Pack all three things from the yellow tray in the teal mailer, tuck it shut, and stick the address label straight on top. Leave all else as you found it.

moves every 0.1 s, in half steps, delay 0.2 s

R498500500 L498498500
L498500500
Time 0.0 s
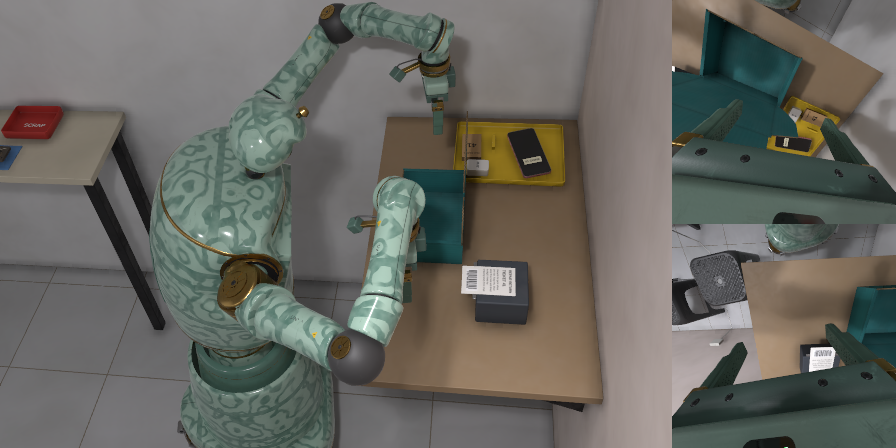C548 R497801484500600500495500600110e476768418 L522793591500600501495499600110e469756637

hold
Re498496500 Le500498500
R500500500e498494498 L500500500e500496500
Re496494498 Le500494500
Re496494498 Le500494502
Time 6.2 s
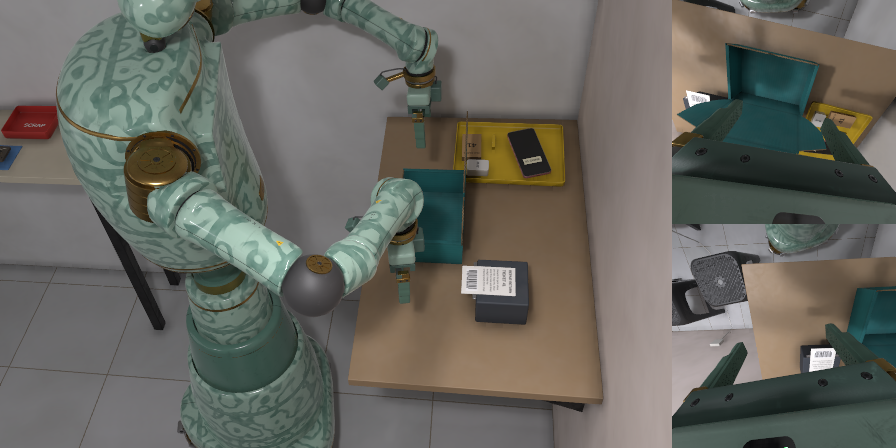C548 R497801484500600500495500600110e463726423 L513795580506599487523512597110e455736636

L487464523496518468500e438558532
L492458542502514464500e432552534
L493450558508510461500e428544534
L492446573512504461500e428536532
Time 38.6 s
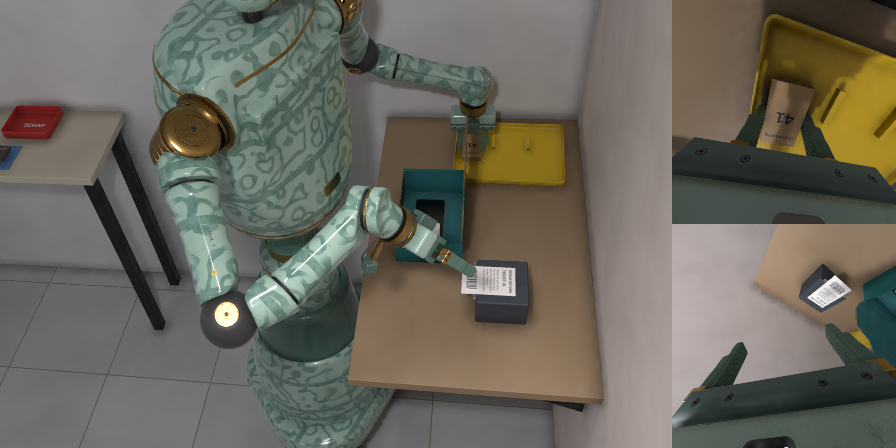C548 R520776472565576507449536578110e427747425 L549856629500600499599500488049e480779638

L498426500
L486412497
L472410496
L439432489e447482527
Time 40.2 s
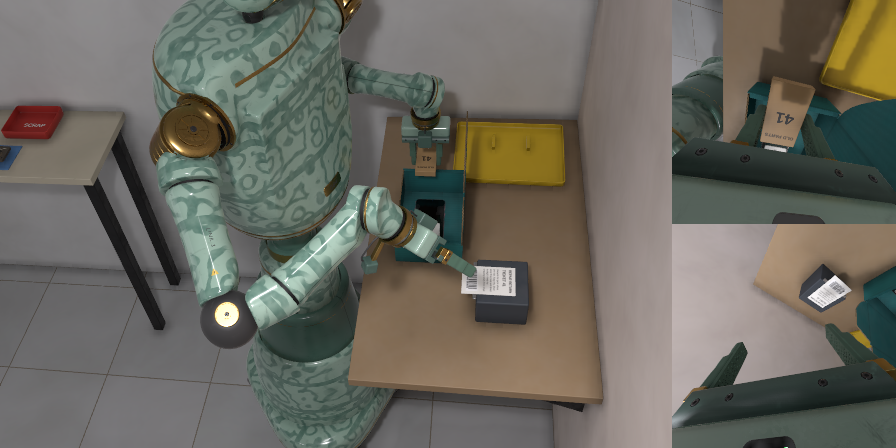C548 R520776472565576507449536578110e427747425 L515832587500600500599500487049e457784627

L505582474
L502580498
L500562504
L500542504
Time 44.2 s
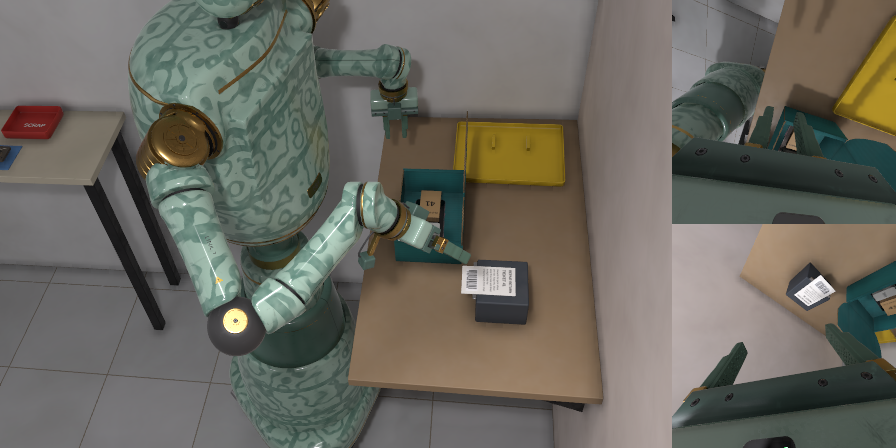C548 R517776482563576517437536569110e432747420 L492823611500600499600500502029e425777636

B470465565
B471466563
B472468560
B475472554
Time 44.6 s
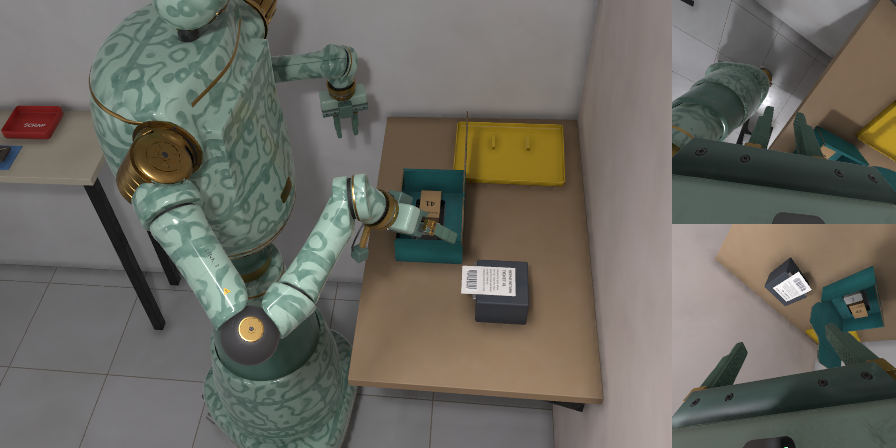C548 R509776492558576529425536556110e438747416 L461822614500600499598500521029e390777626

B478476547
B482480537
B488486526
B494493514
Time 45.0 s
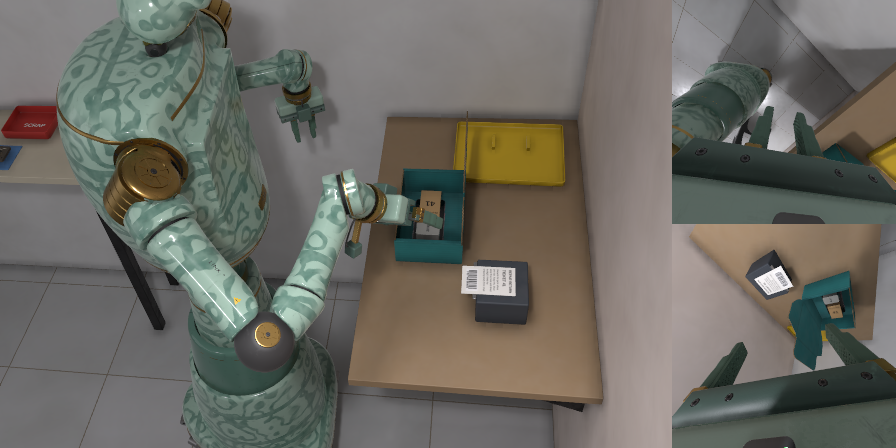C548 R503776498554576537418536545110e443747413 L438822613500600500594500534029e366777615

hold
hold
hold
hold
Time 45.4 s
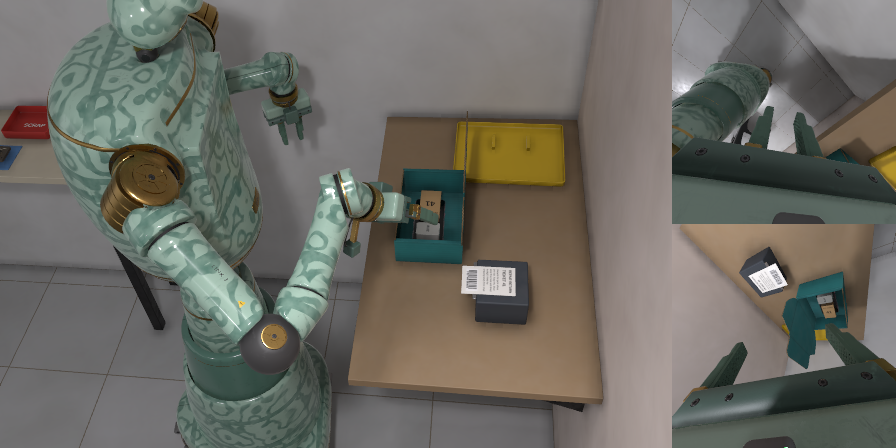C548 R503776500553576538417536543110e444747413 L435823613500600500593500536029e363777613

hold
hold
hold
hold
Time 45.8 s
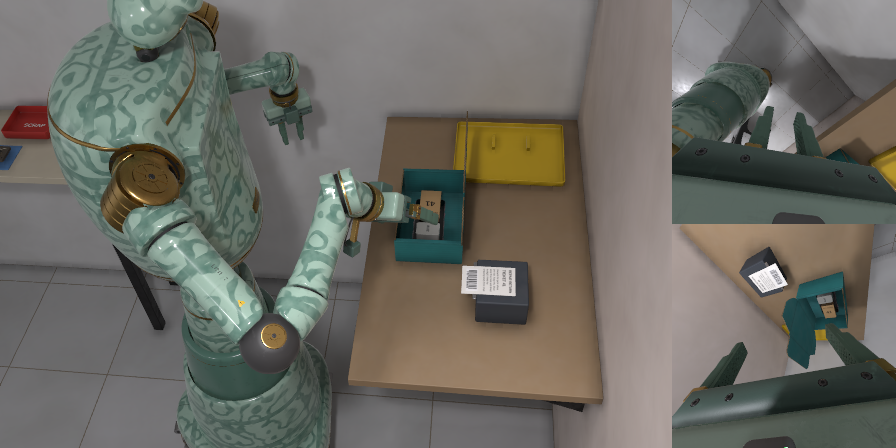C548 R502776499553576538417536543110e444747413 L434822612500600500593500536029e363777613

R500508500e500508500 L500508500e500488540
R500524500e502524500 L500522500e503478580
R500540500e502540500 L500538500e507478596
R500550500e502548498 L500550500e515482589
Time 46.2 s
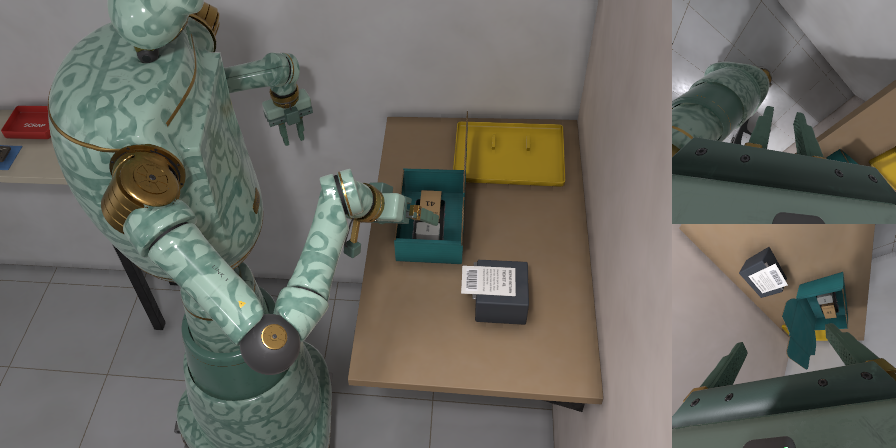C548 R502779499553576538417536543110e444749413 L434825612500600500593500536029e363774621

R500554500e502552500 L500554500e522488577
R500552500e502552500 L500550500e523494561
R500544500e504546500 L500542500e523500549
R500540500e506544498 L500540500e524502543
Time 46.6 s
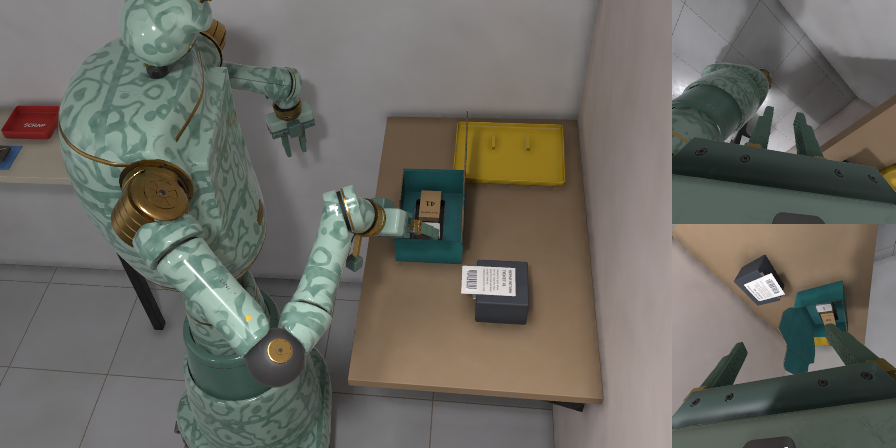C548 R502790500553576538417536543110e445760413 L434836613500600500593500536029e367772637

R500542500e506546498 L500542500e528500542
R500542500e506546498 L500542498e535496544
R500536500e508542498 L500536498e539490546
R498524500e510536497 L502526500e543482546
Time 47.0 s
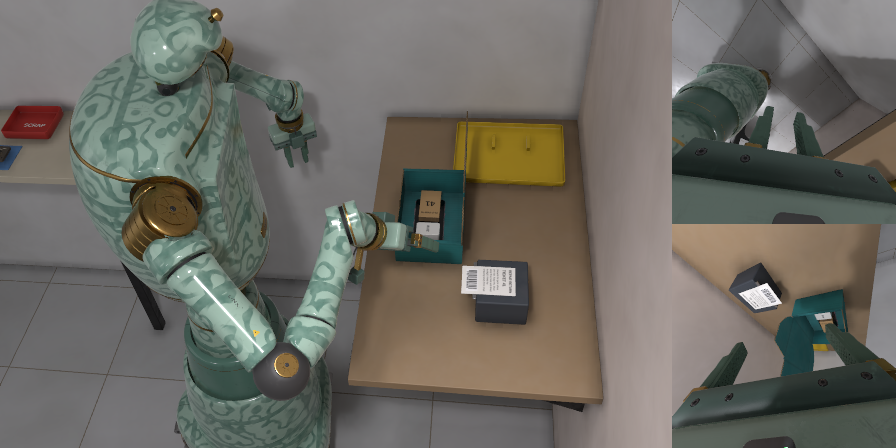C548 R503799500553576538417536543110e446770413 L434845612500600500593500536029e373772646

Le540472538
hold
hold
hold
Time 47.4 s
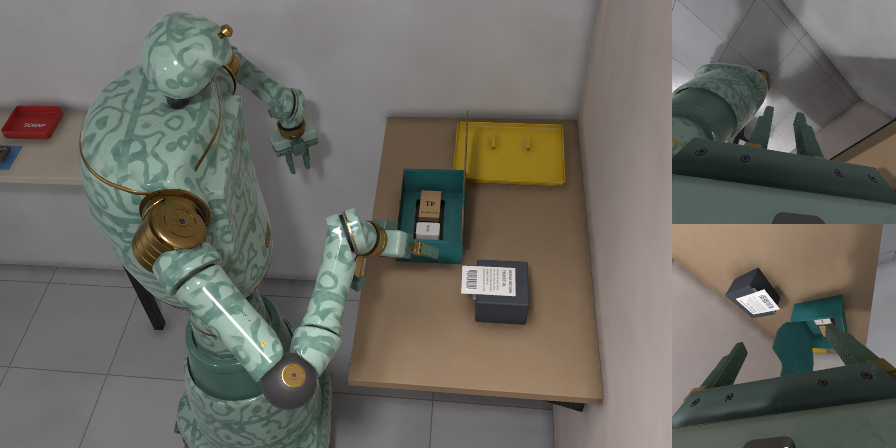C548 R503802500553576538417536543110e447774412 L435848613500600500593500536029e380768653

hold
R510504505500496504478 L512494499500502500500
R525506513503492510460 L526486497498504500500
R546508525503486516460 L550474491496506498500
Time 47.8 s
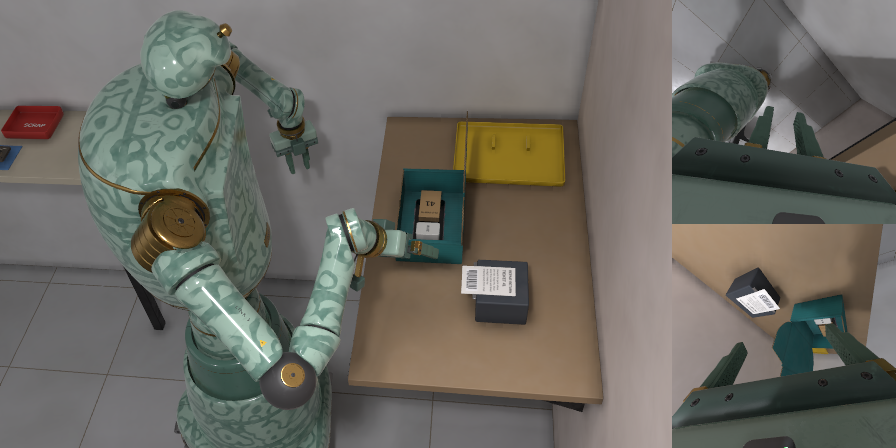C548 R503802500552576539416536542090e448774413 L435848612500600500593500536029e381768653

R562512537503480524460 L570464490494510498500
R572512542506476528500 L587456487492512500500
R577512544506476528500 L595450487490514501500e583500509
R574510542506476528500 L599448486490514499500e572518496
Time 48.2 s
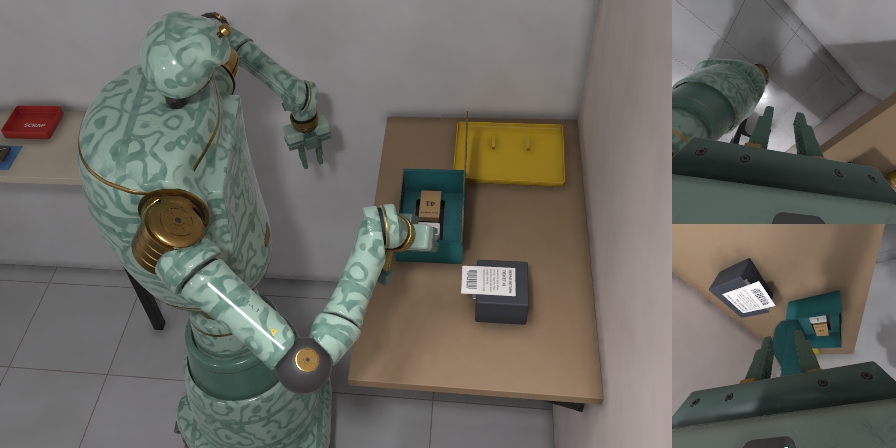C548 R515804507534582547407521531030e457772421 L449841610500600496595501530029e395766657

R566508540505478526500 L597446487490514497500e567530486
R550506531505482520500 L600446488492512496500e569534482
R531504520503488512500 L600446490492512498500e575534478
R514502507 L602446492492514498500e579530474
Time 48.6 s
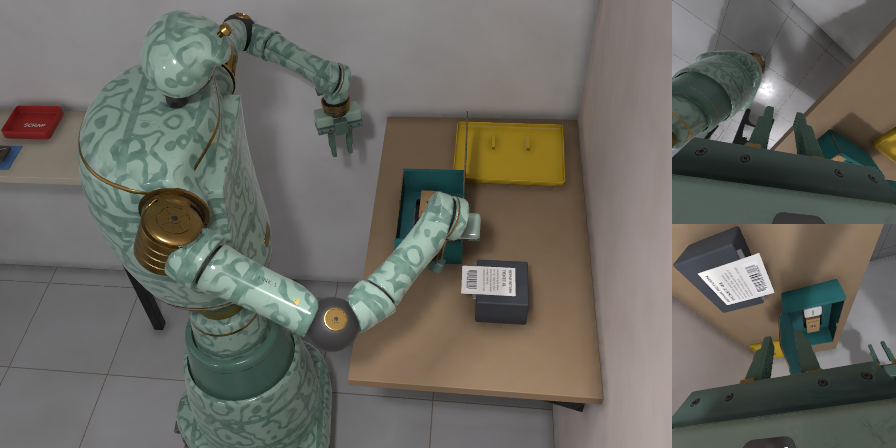C548 R529806515510584554401502516030e468768439 L469830608500599490598502521029e410771655

L600446492490514497500e580522469
L600446494492514496500e582516465
L598446494492514496500e584508463
R500500500 L598446494492514496500e588498459
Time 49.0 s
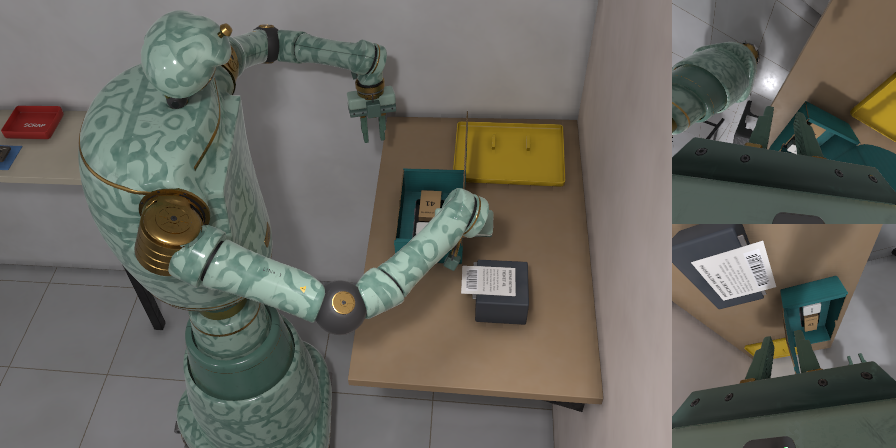C548 R531806516508584554401500514030e469767442 L490820607499599483599503510029e427776649

L600446494492512498500e588490455
L600446494492512498500e589482451
L600450494492512496500e587478445
L602458492492512496500e586474435
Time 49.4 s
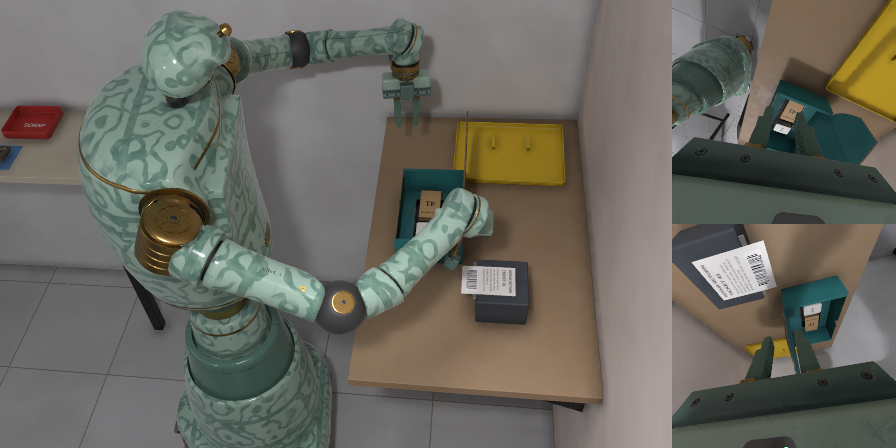C548 R531806516508584554401500514030e469767442 L511809606497597477600503500029e446774639

L604468490492512496500e588468421
L599484486494512496500
L587498483494510496500
L563504486496508496500
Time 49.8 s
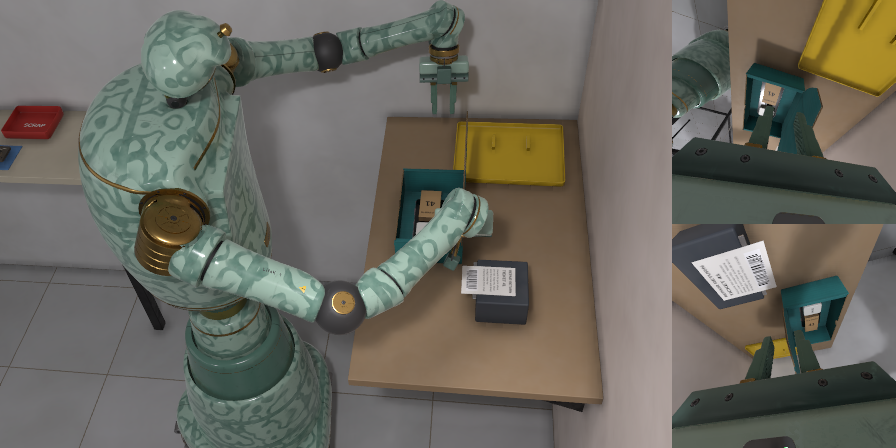C548 R531806516508584554401500514030e469767442 L533802604496596471600502490029e465767623

L540504492
L518504499
L506504500
hold
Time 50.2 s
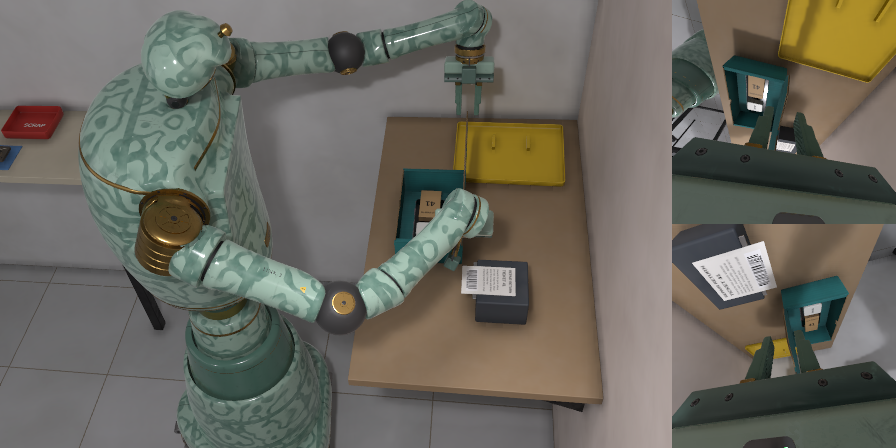C548 R531807516508584554401500514030e469767442 L542802601495595469599500486029e473759612

L500500500500500500500
hold
hold
R500510506500500500497 L498512496500500500497
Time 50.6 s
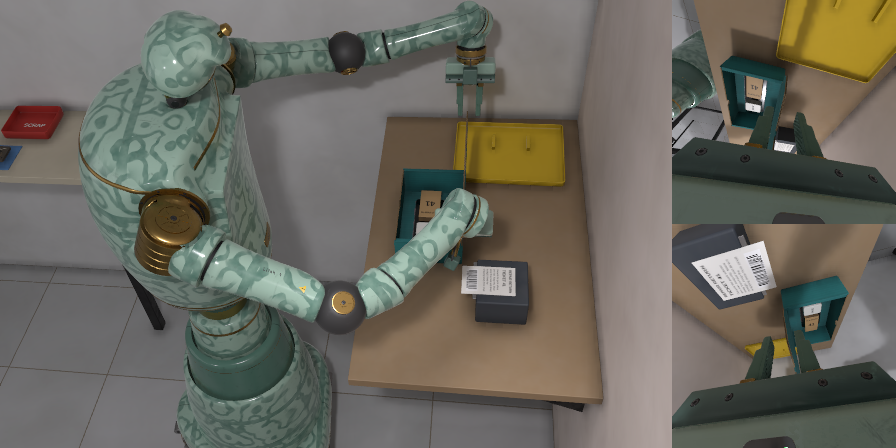C548 R531807516508584554401500514030e469767442 L542803602495595469599500486029e473759612

R501522516500500500489 L498528492
R500538528 L497548484500500500493
R500548536500500500497 L495562480500498500489
R500544530 L495554482
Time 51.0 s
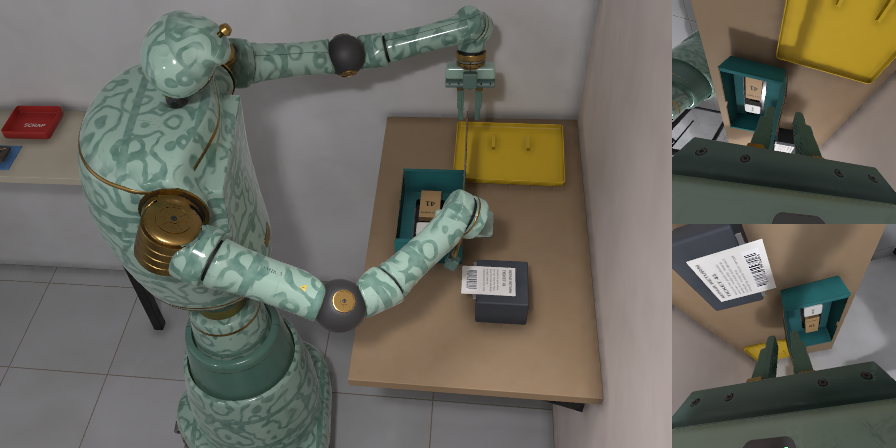C548 R531811519507584554401500514019e469769446 L542808600495595469599500486019e473762611

R499532522 L495538488
R499514510 L498518494
hold
hold
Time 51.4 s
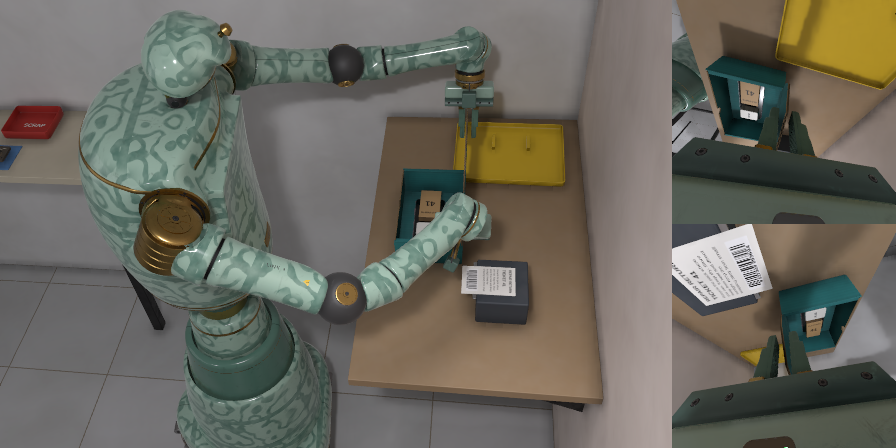C548 R531818524507584554401500514016e469772451 L541817597496595470599500487015e471766610

R500498500500498500484 L498498500500500498484
hold
R500498500500500500500 L498500500500500500500
hold
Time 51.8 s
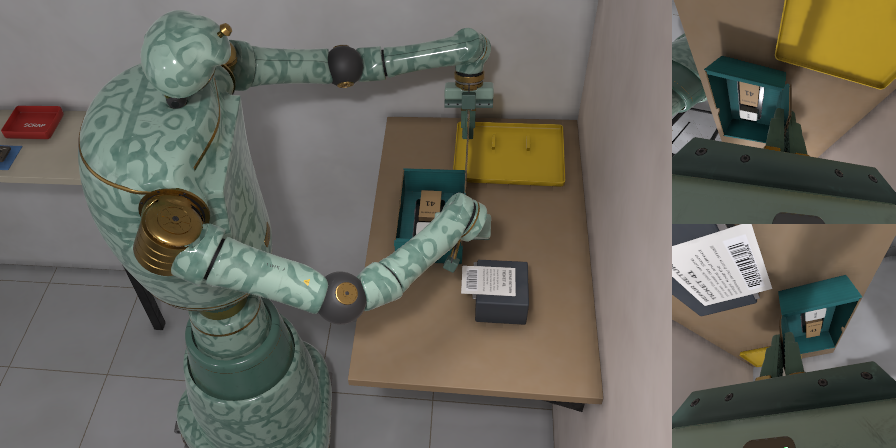C548 R531818524507584554401500513002e469772451 L541817597496595469599500487002e471767610

hold
R494498500500508500500 L498500500500492500500
R490498501500516500500 L496500500500484500500
R484498503500526500500 L492498500500474500500
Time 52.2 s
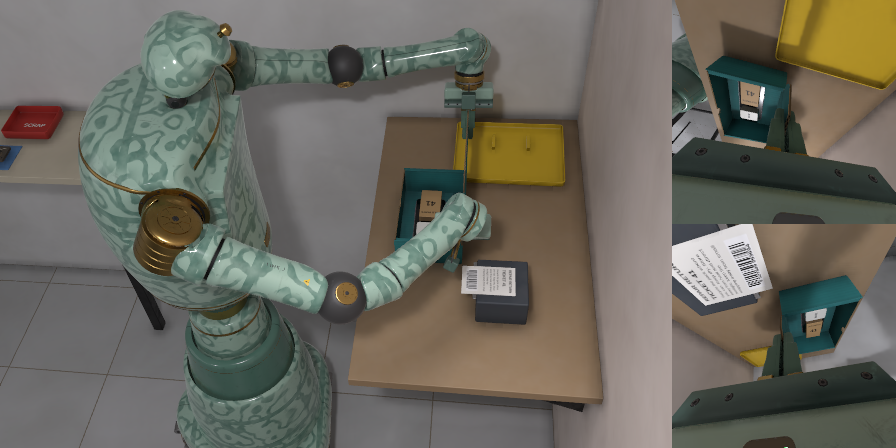C548 R531818524509584554401500515002e469772450 L541817597496595470599501489002e471767610

R482498505500534500500 L490498501500464500500
R480498507500538500500 L488498501500460500500
R482498507500538500500 L488498499500460500500
R482500509500538500500 L490498499500462500500
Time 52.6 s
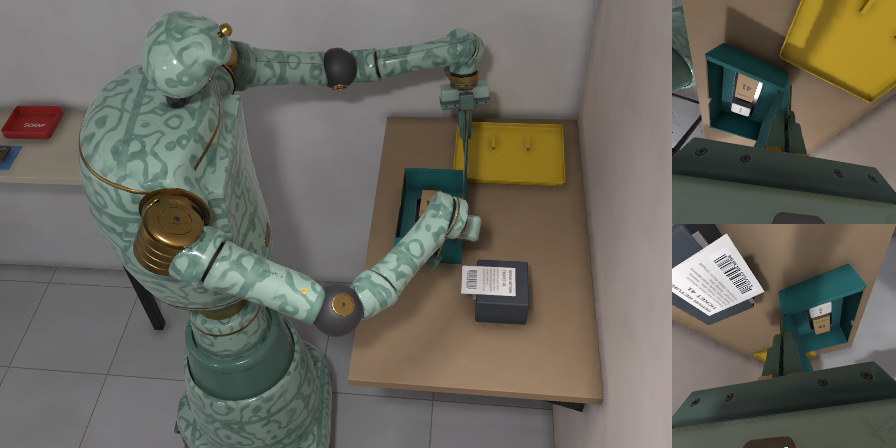C548 R528818525521584550407500538002e466774445 L539817597504595469599500512002e466773616

R482500509500538500500 L490500497500462500500
R485498511500538500500 L490500497500462500500
R485498513500538500500 L490498497500460500500
R487498515500538500500 L490498497500460502500
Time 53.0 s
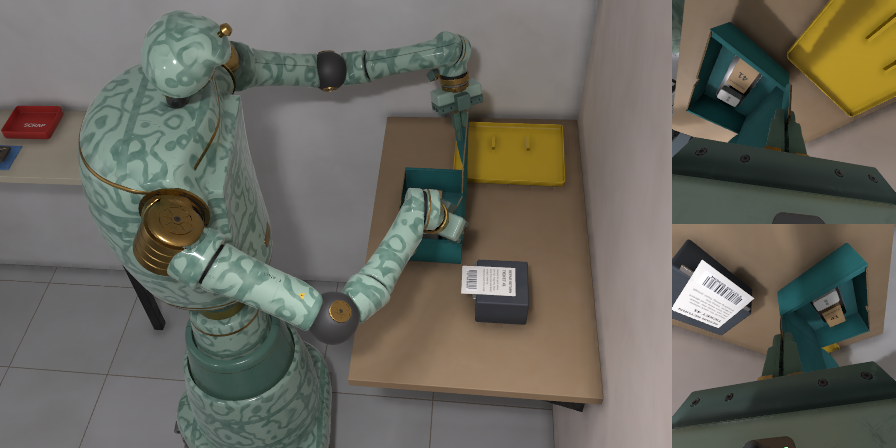C548 R525818527534584543421500562002e465776443 L538817596512595471592500539002e460778621

R487498515500538500500 L490498495500462502500
R489498515500538500500 L492500494500462502500
R489498515500538500500 L492500492500462502500
R489498517500538500500 L490500493500462502500
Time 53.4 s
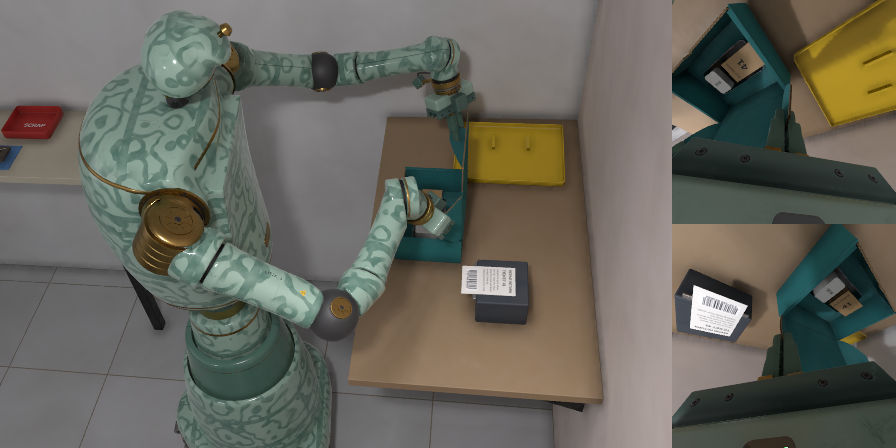C548 R522818530544584532442500581002e465778447 L536817595520595476578500563002e456780624

R491498519500538500500 L492500492500462500500
R493498518500538500500 L492500492500462500500
R493498518500538500500 L493498490500462502500
R495498518500538500500 L493498490500462502500
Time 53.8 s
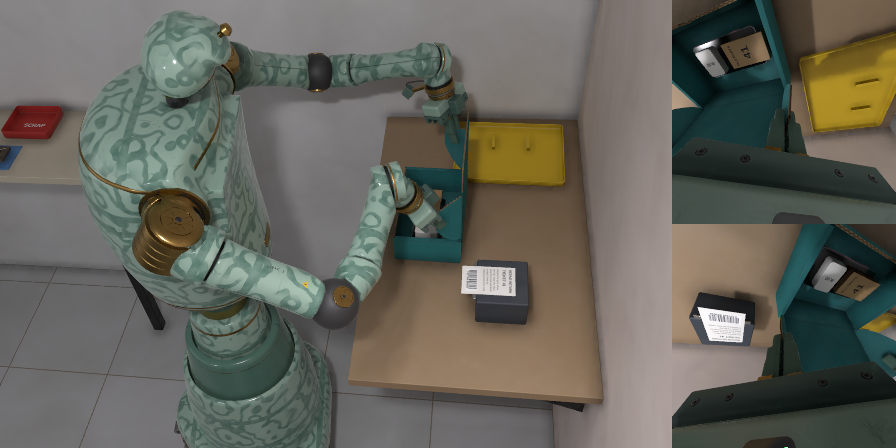C548 R520818533551584518467500594002e465780456 L534817594526595483557500582002e453782626

R495498518500538498500 L493500490500462500500
R495498520500536496500 L493500490498464498500e496514492
R495500520500536494500 L491500490498464496500
R495502520500536492500 L491502488498464494500
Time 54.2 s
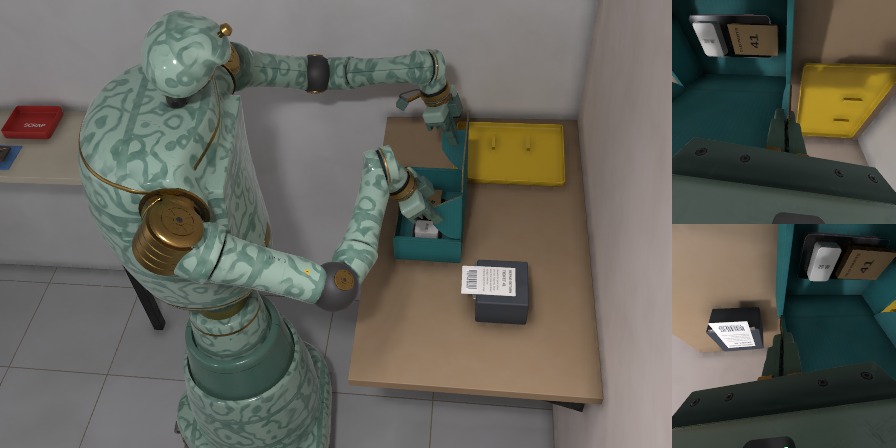C548 R519818537555584503495500600002e465782467 L533817592530595490532500595002e452783625

R493504518499534488500e489504553 L489502489497464490500
R489506519499530480500 L483506491495468484500
R485510517499524474500 L478510495493474476500
R479516513498514468500 L474514499492486470500
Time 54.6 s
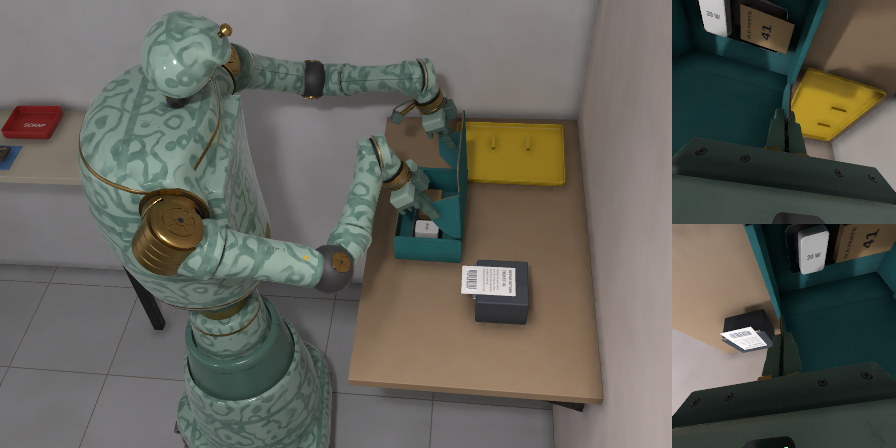C548 R518820540560579488520499598002e462783478 L531818590540592497506500600002e449787626

R476520507496504462500 L472516502494496466500
R476522505496498460500 L472520504496500464500
R478524503494496460500 L474522503498502462500
R480526503494496460500e484516505 L476524503498502462500
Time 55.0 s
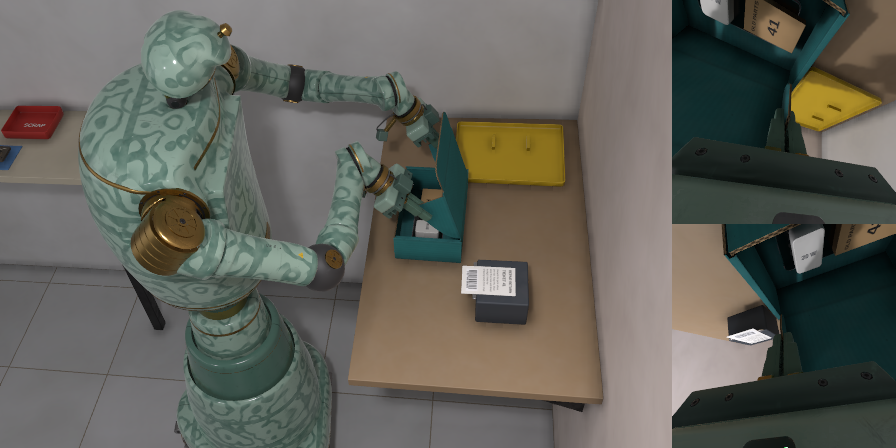C548 R514824542577561482526495596002e457789481 L526821591561579496500505600002e433793632

R482528503494496460500 L476526503500502464500
R484528503492492462500 L478526505502506464500
R484528501490490465500 L482526505504508466500
R488524499490490470500 L486522505507508474500
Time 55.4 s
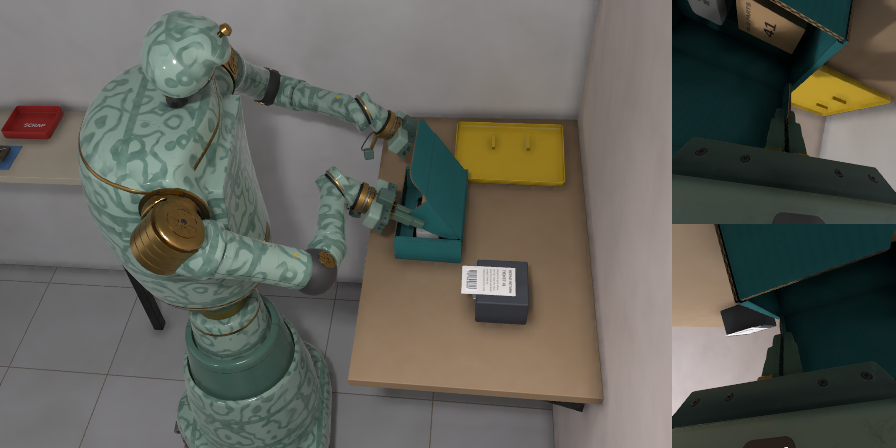C548 R511830542591537481523494597002e453792482 L521825591581558492504507600002e417796635

R490518501495492478500 L490518503507506482512
R494510500497494490500 L494512500506502492500
hold
L500500500
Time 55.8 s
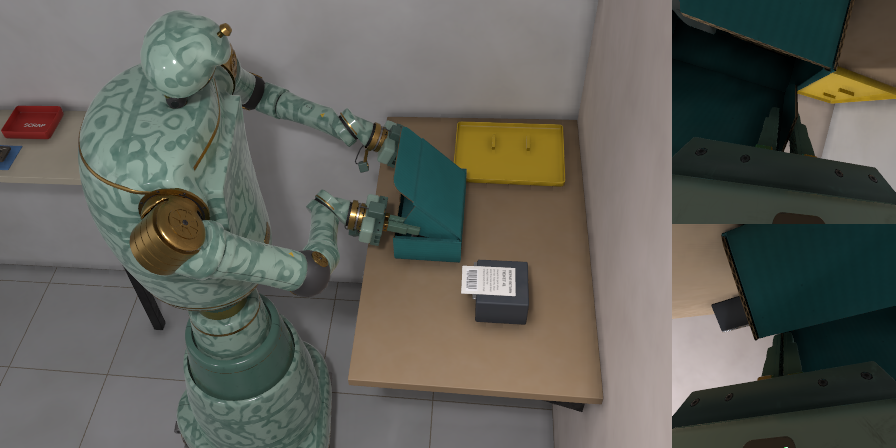C548 R509833542596521484517496598002e450795483 L519829592589545489510504599015e408799634

L498500500
L490494503
L476486503
R500502500500500500500 L452474505
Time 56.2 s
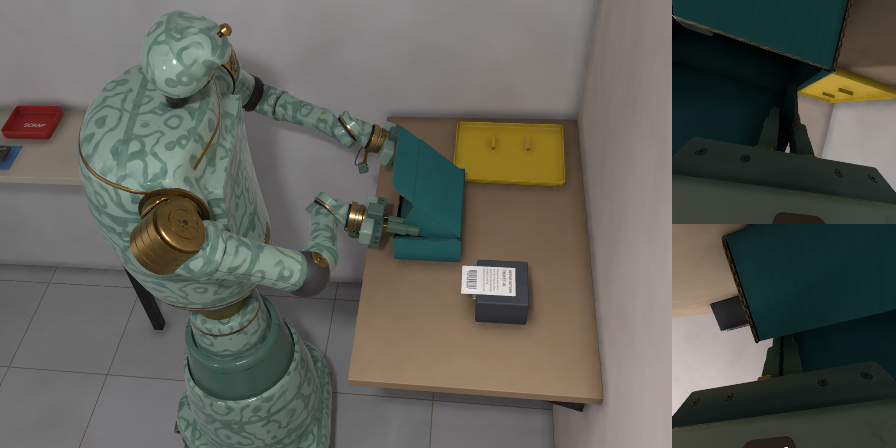C548 R509833542597521484517496599002e450795483 L518829592588546490510503599015e407799634

L437468512e452468535
R500500498 L444472535506508502500
L465480560514516505500
L490484571519522509500
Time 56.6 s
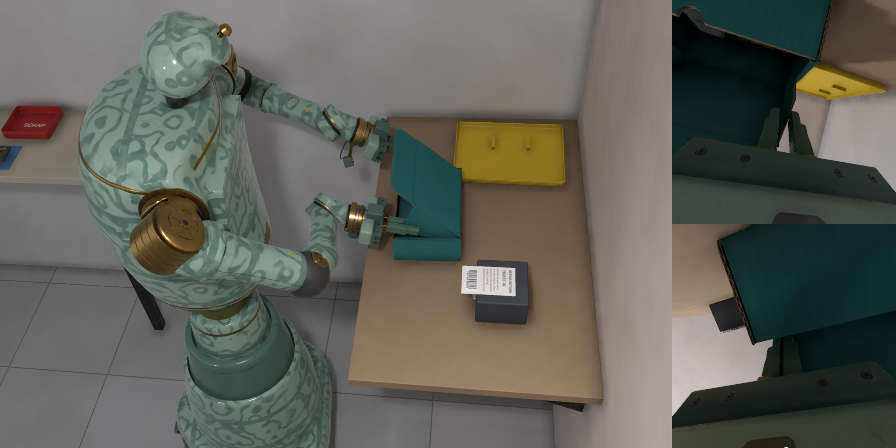C548 R509833542597521485516496599002e450795483 L507823596588546489511502599014e399791642

L508486568523526511509
L521478545523528511500
L527468523525528511508
L530460506525526511500
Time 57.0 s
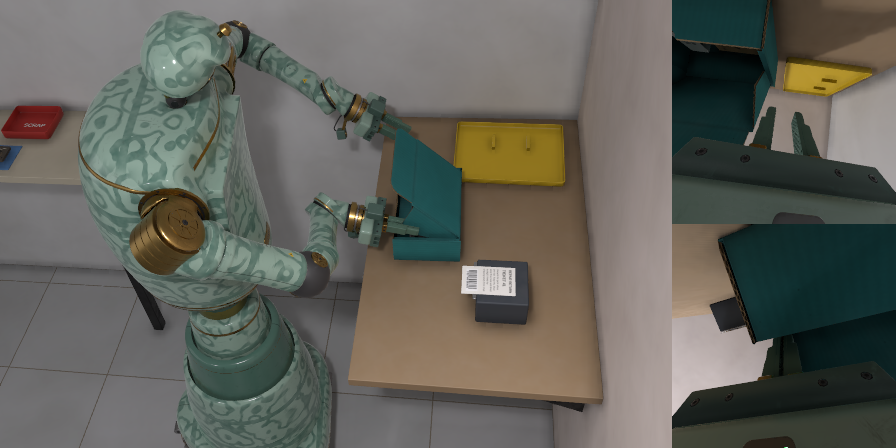C548 R509833542597521485516496599002e450795483 L507820609582554481530489595023e405767657

L530458500525526511508
L530458498525528513500
L530458496525528513509
L530456494525530513500
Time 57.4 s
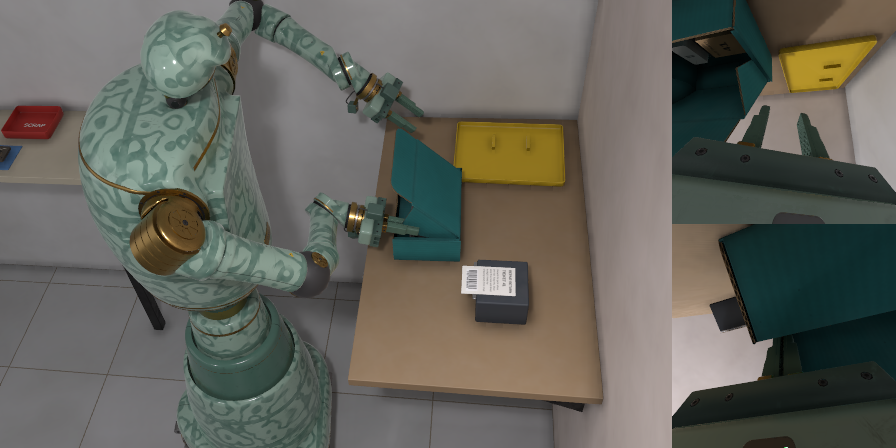C548 R509833542597521485516496599002e450795483 L514812610573565477548475584040e415756659

L530456492525530513508
L530458492523530511500
L527460488523530511507
L521466483525528511500
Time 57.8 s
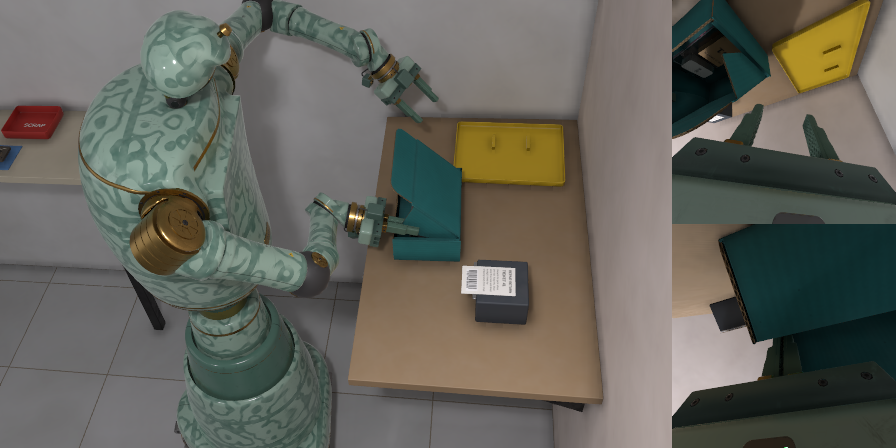C548 R509833542597521485516496599002e450795483 L520803609562575475567467566057e423758657

L517472473525528511500
L508480463525528511500
L501486454525528513500
L495494442525528513500
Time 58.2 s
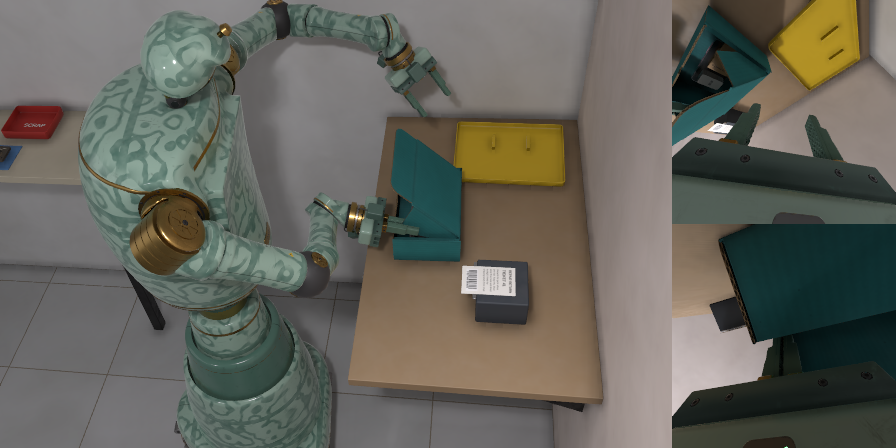C548 R509833542597521485516496599002e450795483 L524797604550583477582463544064e434761652

L490500432525528511500
L486502429525526511500
L484502429525526511500
L482504423525528513500
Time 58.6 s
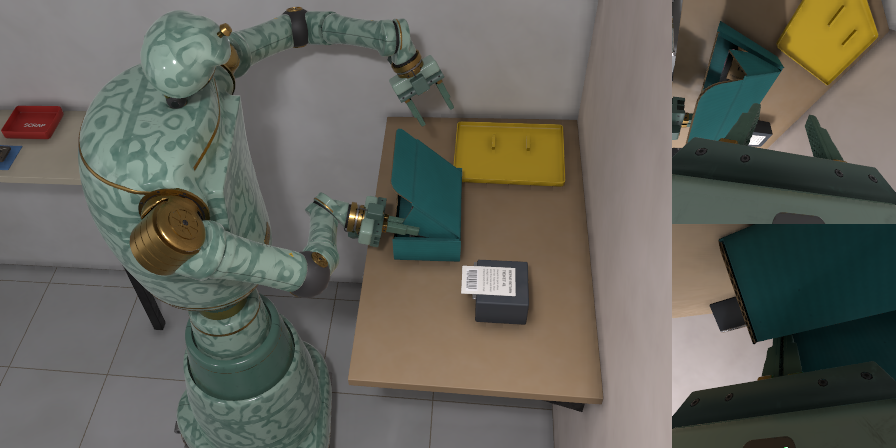C548 R509833542597521485516496599002e450795483 L522796590539591484591465520064e447763644

L479510417523528513500
L473514415521524511500
L469516420518520507500
L475514439512514505500
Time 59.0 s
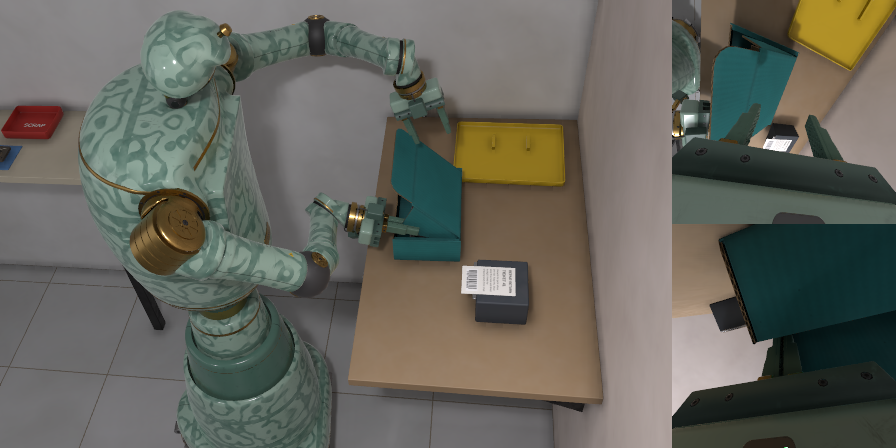C548 R509833542597521485516496599002e450795483 L518798574529596493596471497064e459762633

L484510461506510504500
L493504482
hold
hold
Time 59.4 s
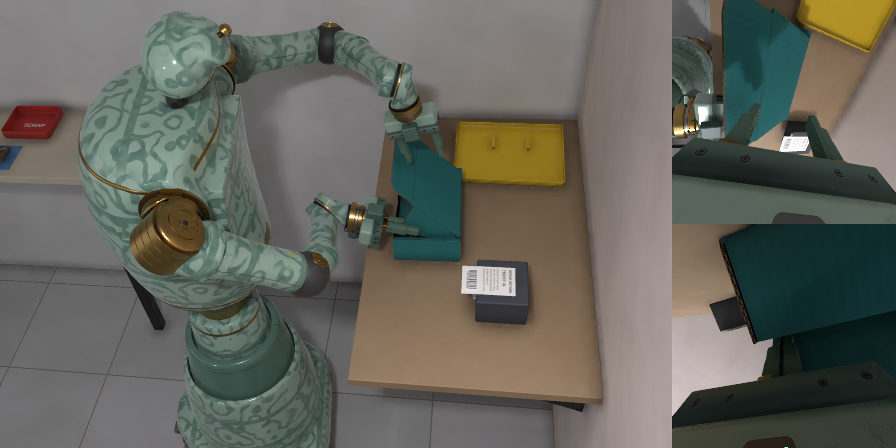C548 R509833542597521485516496599002e450795483 L514800564526596497596474487064e464762627

L492504504
L482510509500498500500
L471518512
L463526512e477518519
L464536508e477526515
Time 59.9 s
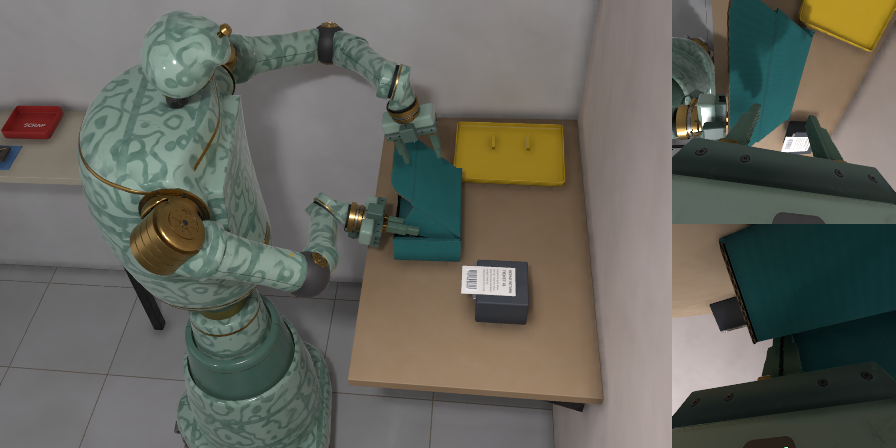C548 R509833542597521485516496599002e450795483 L512802566526596497596474488064e462763629

L472544506e478528509
L484552503
L496556502
L510554499
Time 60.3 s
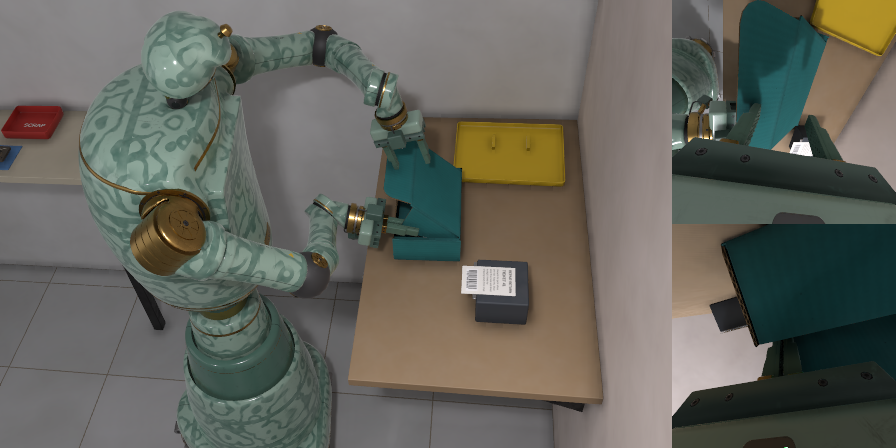C548 R509834542597520485516496599002e450795483 L506809567527596497596473488063e457769632

L520550499
L522540499
L518528499
L510516499
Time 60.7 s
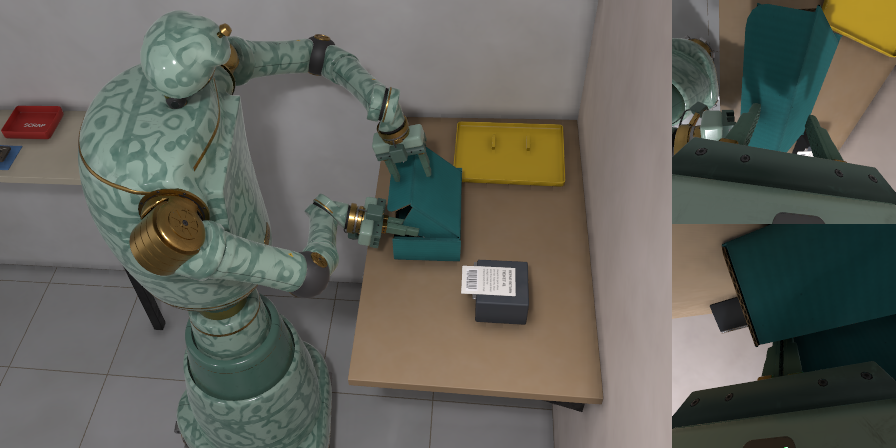C548 R509834542597521485516496599002e450795483 L508819567526597497596474488064e456774629

L504508500500500500497
hold
L504500500500500498479
hold
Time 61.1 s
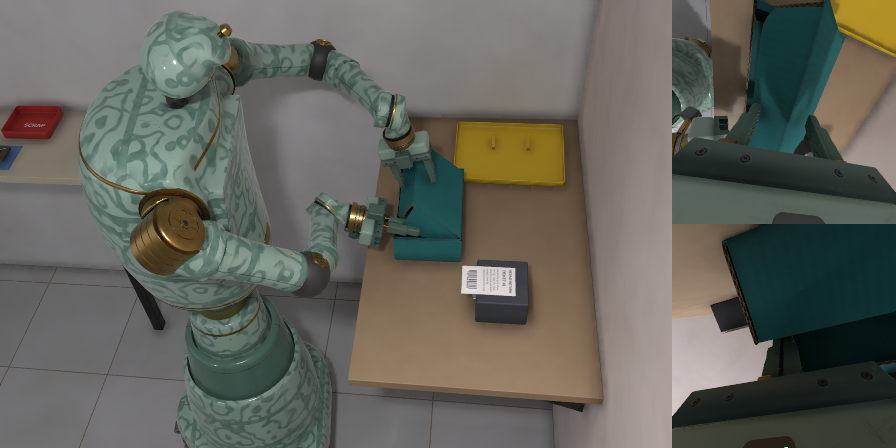C548 R509834541596522484517497599002e450795483 L510822567525597497596475488061e456775629

hold
hold
R498498500500500498512
hold
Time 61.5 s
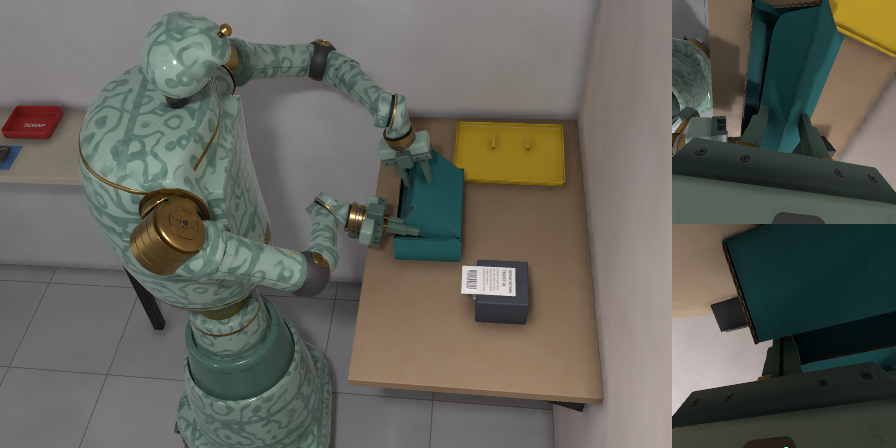C548 R509834542596522484517497599002e450795483 L510821567526597497596474488041e456775629

hold
hold
hold
R488498501
R472494504
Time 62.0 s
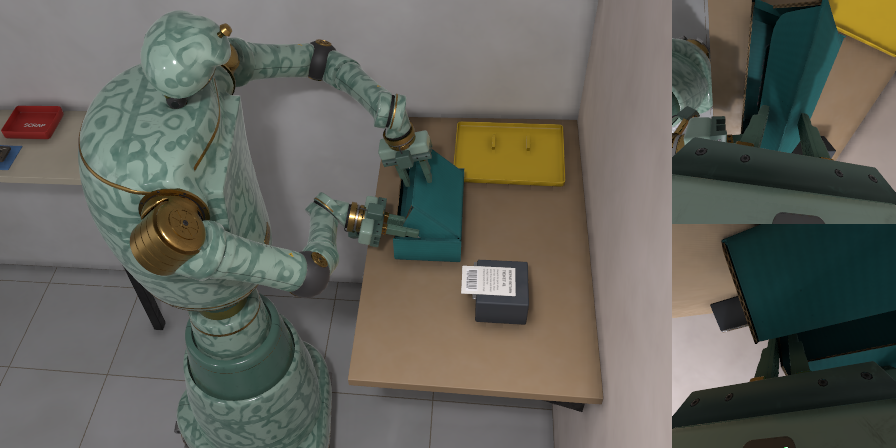C548 R509834542597521484517497599014e450795483 L510821567526597497596474488042e456775629

R450488507
R432484506
R437488478502500504500e462540460
R453490443500500506500e474536429 L498504500500498500491
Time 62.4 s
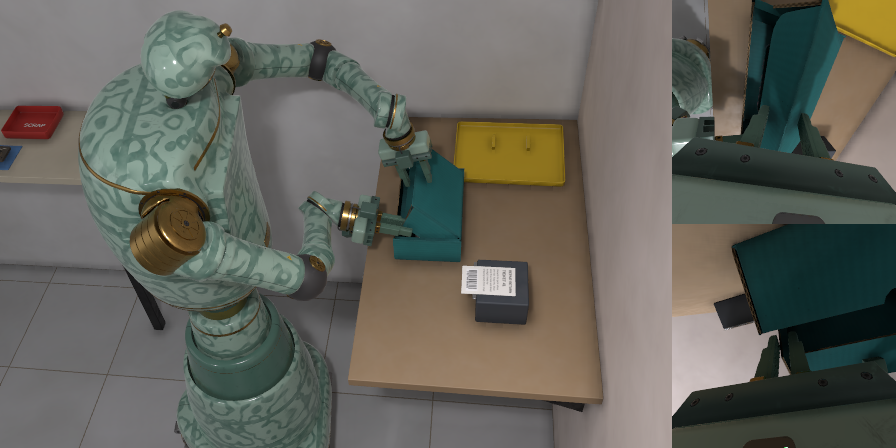C548 R502832543597521485516497599014e446799482 L510821567526597497596474488041e456775629

R478484423494498506500e497516414 L494510500500498492500
R500474424486494503504e517496417 L490518501499500482500
R521460453478488497500 L486528503496500472500
R537448484471484492500 L484534503496500466500
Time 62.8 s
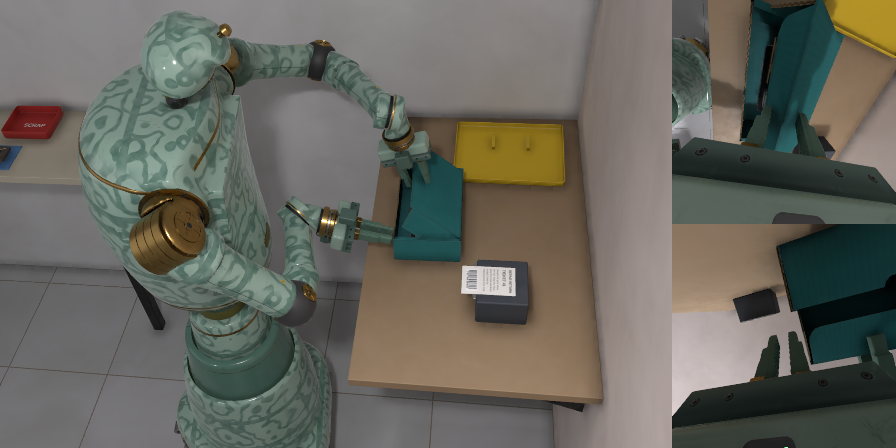C548 R493829531596525486515499599017e444803466 L509823567530595497595470488034e454776630

R544442502467484488500 L484538503496498464500
R544442506467484488505e556448491 L484538503496500464500
R544440506467482488500 L486532503496500468500
R544442506467482490500 L490524503497500478509
